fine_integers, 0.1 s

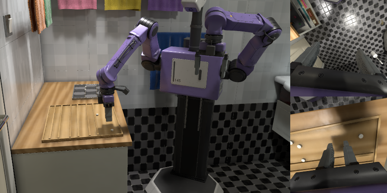R 522 -277 51, -2 2 -100, 81 59 -1, 27. L 485 172 318, 0 0 -100, 0 100 0, 94. Base. Camera 1621 366 597, -87 -36 -33, -39 92 3
52212,-27688,5076,-14065,-27772,-52,2672,48545,17234,31757,3,31403,6,9400,0,0,0

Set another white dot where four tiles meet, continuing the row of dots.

56089,-23940,4890,-14157,-27936,-73,2673,48558,17236,31749,3,31406,0,9400,-16,0,-5
